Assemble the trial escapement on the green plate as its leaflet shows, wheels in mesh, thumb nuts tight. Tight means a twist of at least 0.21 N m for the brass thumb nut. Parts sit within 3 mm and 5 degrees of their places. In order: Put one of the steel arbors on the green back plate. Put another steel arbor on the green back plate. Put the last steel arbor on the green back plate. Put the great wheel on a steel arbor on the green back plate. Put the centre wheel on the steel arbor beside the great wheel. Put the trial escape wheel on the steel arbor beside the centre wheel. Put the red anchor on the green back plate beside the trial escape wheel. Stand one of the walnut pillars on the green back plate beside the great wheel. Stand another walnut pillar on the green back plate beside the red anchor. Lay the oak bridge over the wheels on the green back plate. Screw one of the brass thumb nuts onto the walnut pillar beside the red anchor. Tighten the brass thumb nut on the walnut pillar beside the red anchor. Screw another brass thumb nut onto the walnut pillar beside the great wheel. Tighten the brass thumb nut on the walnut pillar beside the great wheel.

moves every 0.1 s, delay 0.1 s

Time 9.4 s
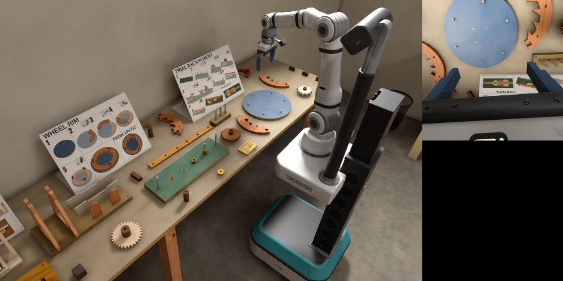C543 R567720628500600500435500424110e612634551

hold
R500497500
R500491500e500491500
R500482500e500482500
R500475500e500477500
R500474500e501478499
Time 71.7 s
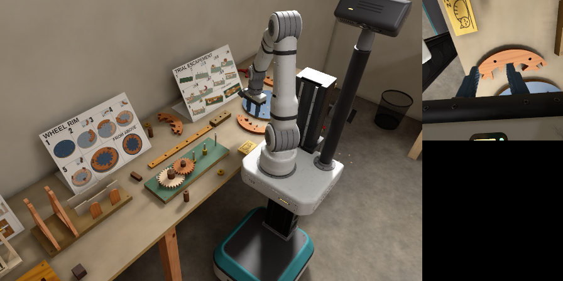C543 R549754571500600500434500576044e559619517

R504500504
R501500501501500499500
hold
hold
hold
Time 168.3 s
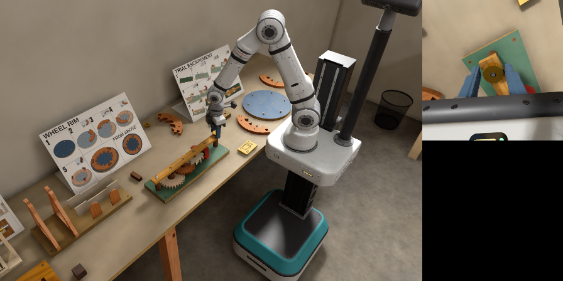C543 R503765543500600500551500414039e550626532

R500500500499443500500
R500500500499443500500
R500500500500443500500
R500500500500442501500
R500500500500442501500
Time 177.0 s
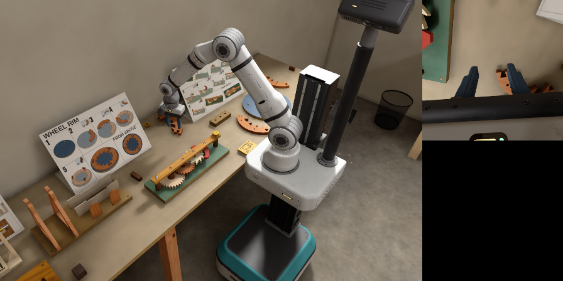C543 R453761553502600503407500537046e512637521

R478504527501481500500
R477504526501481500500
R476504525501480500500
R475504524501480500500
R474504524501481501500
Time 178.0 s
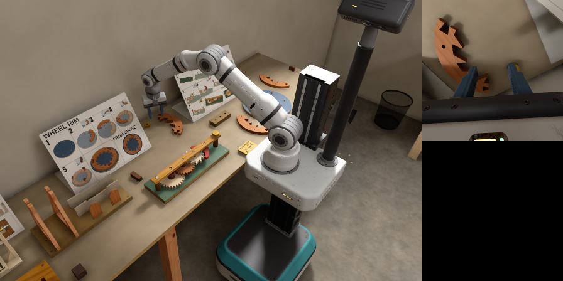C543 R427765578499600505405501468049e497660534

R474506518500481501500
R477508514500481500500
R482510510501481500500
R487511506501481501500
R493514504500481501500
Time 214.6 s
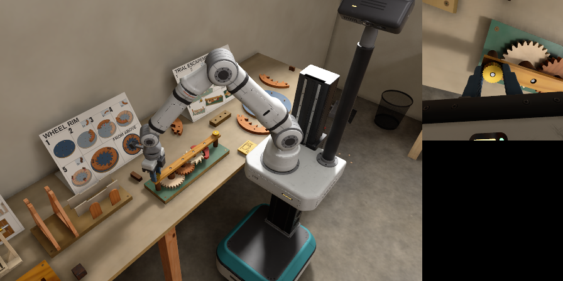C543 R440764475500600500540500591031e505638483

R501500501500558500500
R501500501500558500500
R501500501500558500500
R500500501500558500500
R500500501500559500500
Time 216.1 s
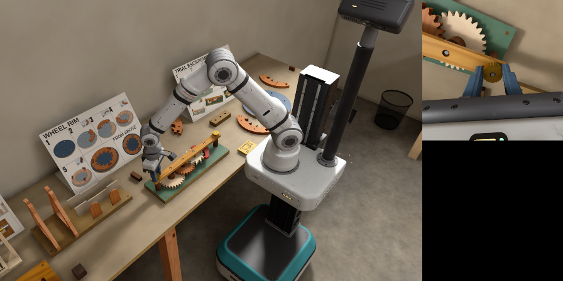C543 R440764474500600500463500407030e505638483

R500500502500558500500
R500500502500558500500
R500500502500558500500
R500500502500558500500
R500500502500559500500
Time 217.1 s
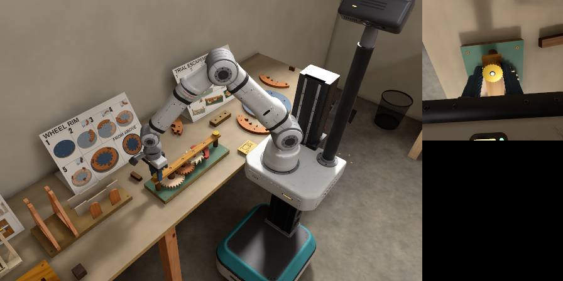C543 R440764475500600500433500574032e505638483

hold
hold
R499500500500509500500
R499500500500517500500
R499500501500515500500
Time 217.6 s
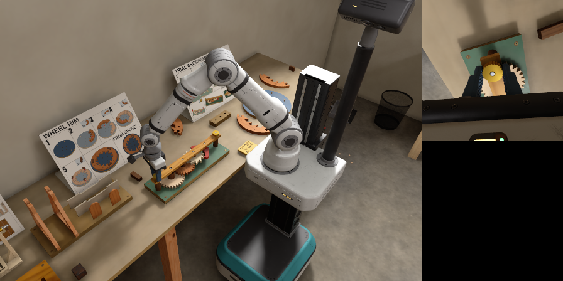C543 R440764475500600500443500582031e504638483

hold
hold
R500500501500502500512
hold
hold
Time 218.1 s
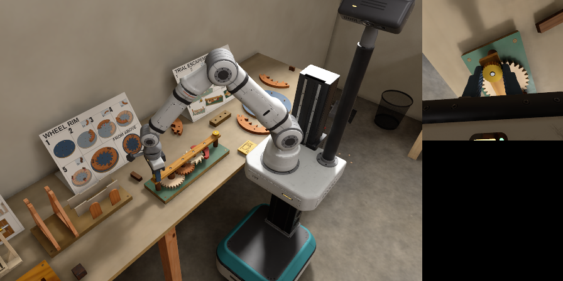C543 R440764475500600500451500587031e504638483

hold
R500499500
hold
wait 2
R500494500
R500485500
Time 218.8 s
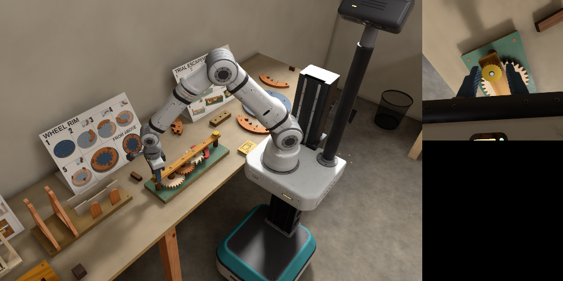C543 R440764475500600500452500588043e504638483

R500473500
R500464500
R501464500
R501469500
R500479500
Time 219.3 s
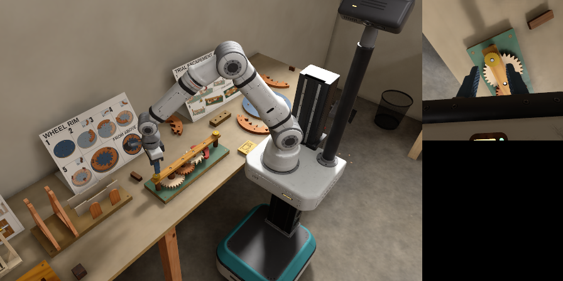C543 R440751475500600500452500588043e512633484

R500487500
R500494500
hold
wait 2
R504500504
R509500510
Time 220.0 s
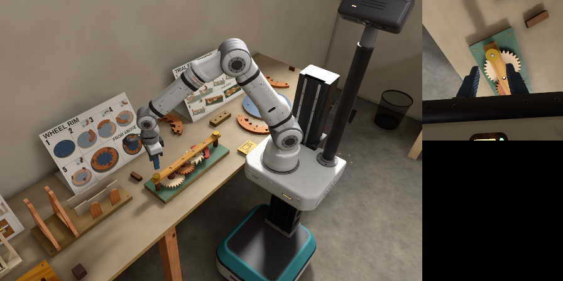C543 R440744475500600500452500588043e515630484

R518501520
R526501528500500500503
R532502535
R536502539
R537502540
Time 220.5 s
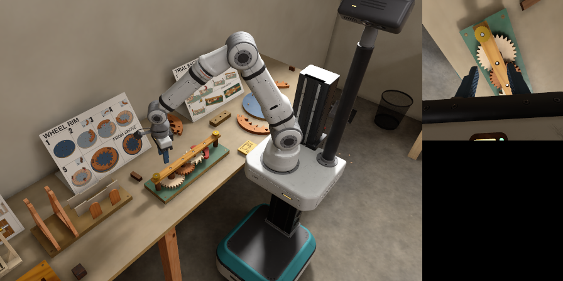C543 R450745486500600500452500588046e522626489

R537502540
R537502540
R537502540
R537502540
R537502540501500500503
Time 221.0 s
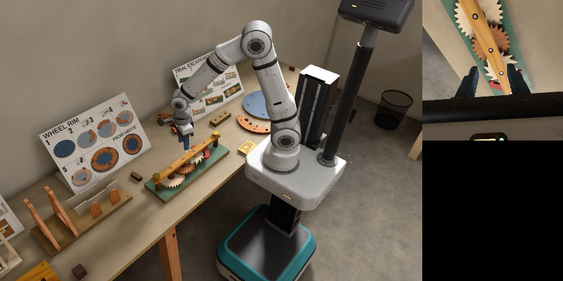C543 R467746505500600499452501588046e534621497

R537502540
R537502540
R536502540
R536502540
R533502537
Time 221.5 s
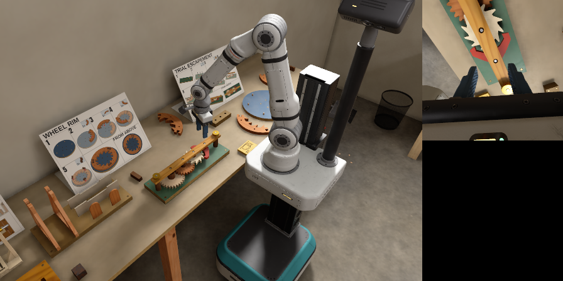C543 R488747527499600500452500588049e545618502

R529502532
R522506524
R515511517
R508512509
R502509504
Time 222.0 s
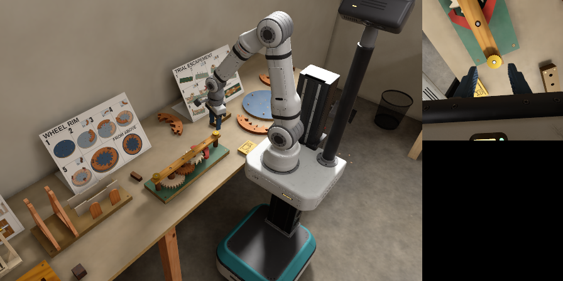C543 R502750542499600500452500588049e548618507

R500505501
hold
hold
hold
R499506499500499500497
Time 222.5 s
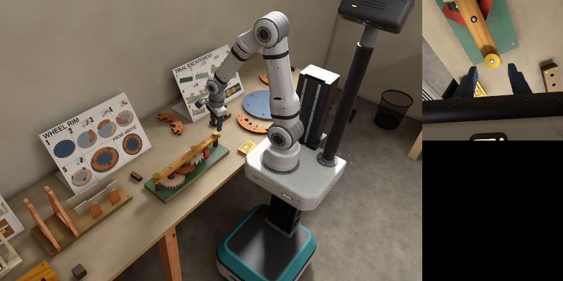C543 R503753543500600500452500588049e546618509

R499513499500499500494
R499522499
R499525500
R499521500
R499513500
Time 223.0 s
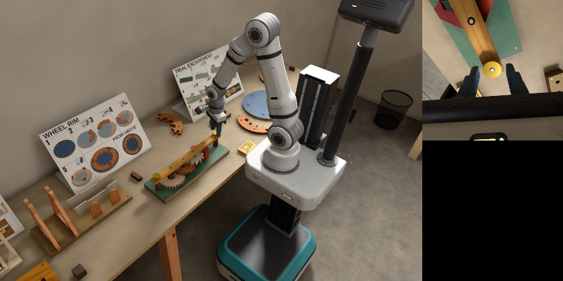C543 R502760542500600500451500587043e540621514

hold
R501501499
hold
R500500500
R500500501500500499477
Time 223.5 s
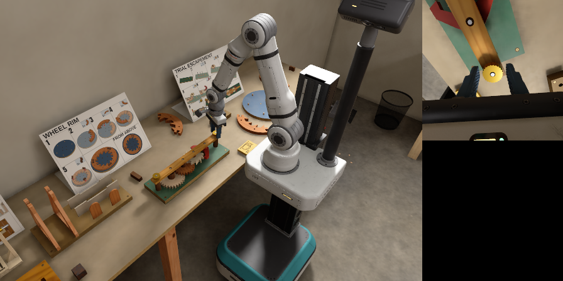C543 R502764542500600500451500587043e537623516

hold
R500500500
hold
R499500500500501501500
R499500500500506501500
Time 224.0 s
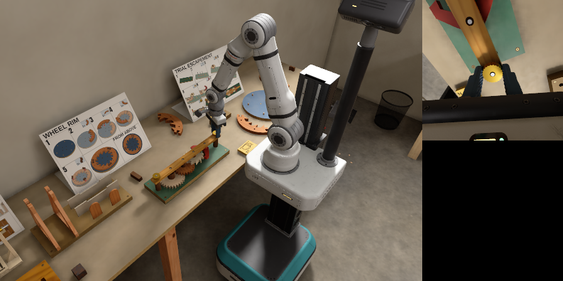C543 R503764542501600500451500587031e537623516

R499500500500512500500
R499500501500515500500
R500500501500515500500
R500500501500510500500
hold
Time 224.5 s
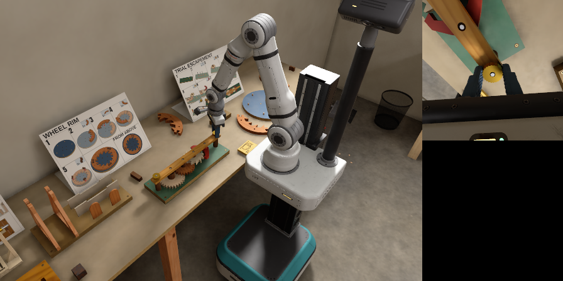C543 R502764542500600500469500595031e537623516

hold
R499500500500506500500
R499500500500510500500
R499500501500508500500
R500500501
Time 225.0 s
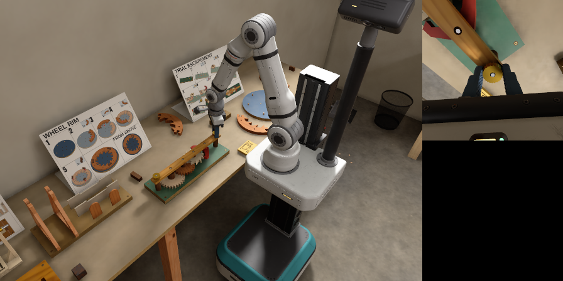C543 R502764542501600500478500598031e537623516

hold
hold
R500500501500505500500
R500500501500509500500
R500500500500507500500
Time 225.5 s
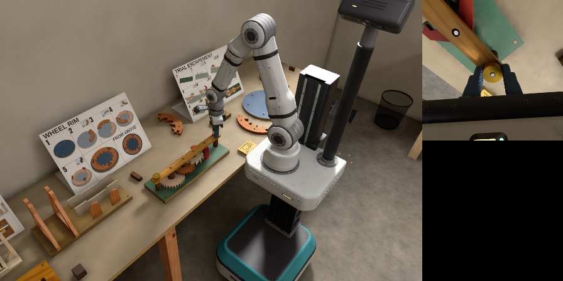C543 R502764542501600499482501598031e537623516

hold
hold
R499500500500505500500
R500500500500509500500
R500500500500508500500
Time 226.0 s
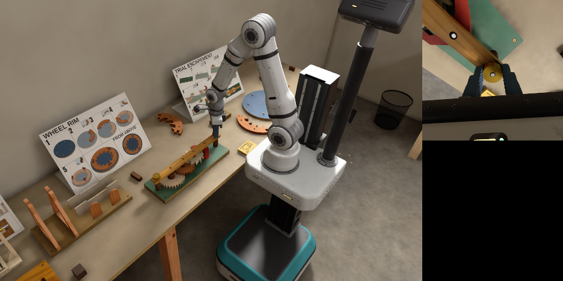C543 R502764542501600500489501599030e537623516

R500500500500505500500
hold
hold
R500500500500502500513
hold
hold
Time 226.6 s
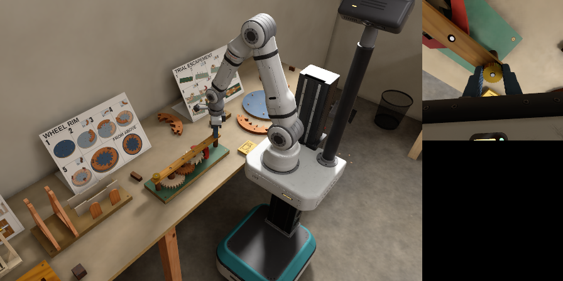C543 R502764542500600500495500600030e537623516

hold
hold
hold
R500493500
R500485500
R500473500
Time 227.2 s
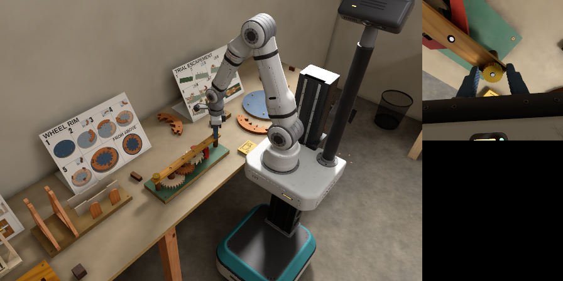C543 R502763542501600500497500600043e538622516

R500464500
R500463500
R501469500
R500479500
R500487500
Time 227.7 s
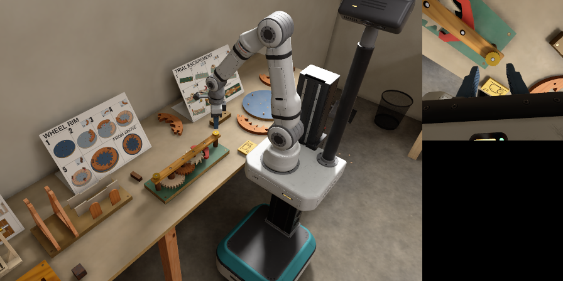C543 R502749542500600500497500600043e550617506

R500494500
hold
hold
hold
hold
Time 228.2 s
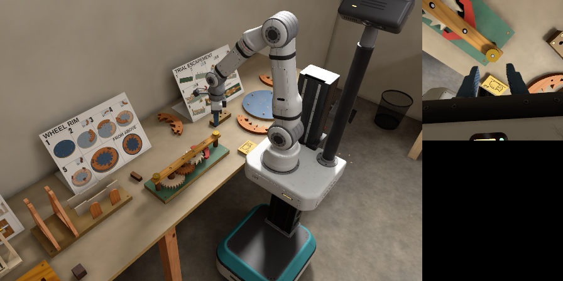C543 R502744542500600500497500600043e552616504

hold
hold
hold
hold
hold
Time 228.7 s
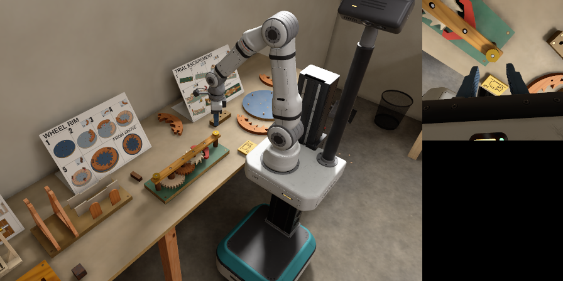C543 R502744542500600500497500600043e552616504

done
